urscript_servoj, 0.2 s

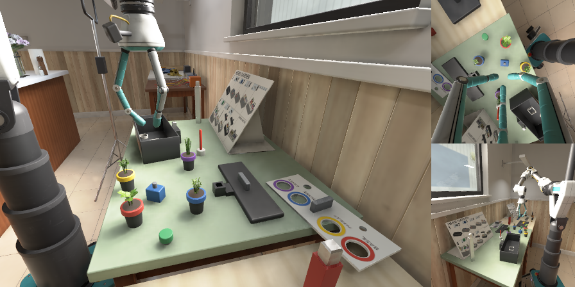R joints -25 130 9 138 -79 50 136, 285 -251 214, 0 0 -100, -18 98 0, 25, tips 0 -19 200, 17 10 199, -17 9 199. Torso joints 428. Base. Camera 140 -704 362, 53 74 -41, 82 -58 1
servoj([-0.4328, 2.2776, 0.1506, 2.4111, -1.3749, 0.8673, 2.3799])
rq_move(218)
set_thumb([0.000, -0.019, 0.200])
set_index([0.017, 0.010, 0.199])
set_middle([-0.017, 0.009, 0.199])
set_torso([0.428])
set_base([0.000, 0.000, 0.0000])

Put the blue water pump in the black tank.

servoj([-0.4658, 2.2935, 0.1625, 2.4152, -1.3972, 0.8449, 2.4118])
rq_move(217)
set_index([0.017, 0.010, 0.200])
set_middle([-0.017, 0.009, 0.200])
set_base([0.000, 0.000, 0.0003])
